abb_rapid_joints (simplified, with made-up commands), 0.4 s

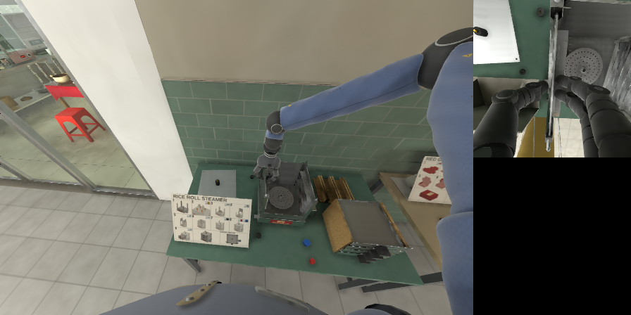R joints 105 25 -128 111 -55 2 -97, 678 -101 276, -1 1 -100, -1 -100 -1, 11, tips 0 -18 176, 15 15 177, -15 15 177. Torso joints 900. Base. Camera 139 2 978, 70 7 -72, 10 -100 0
MoveAbsJ [104.9,24.6,-128.4,111.4,-55.4,1.7,-96.7], v10, fine, tool0;
g_MoveTo 10.9;
Set_thumb [0.0,-18.1,176.2];
Set_index [15.2,15.2,177.1];
Set_middle [-15.2,15.4,177.4];
Set_torso [900.3];
Set_base [0.0,0.0,0.0];

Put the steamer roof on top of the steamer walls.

MoveAbsJ [105.2,24.7,-128.2,111.7,-55.6,2.0,-96.6], v20, fine, tool0;
g_MoveTo 28.5;
Set_thumb [0.0,-28.6,176.8];
Set_index [15.2,27.7,177.8];
Set_middle [-15.2,27.4,178.1];
Set_base [0.1,0.0,0.0];
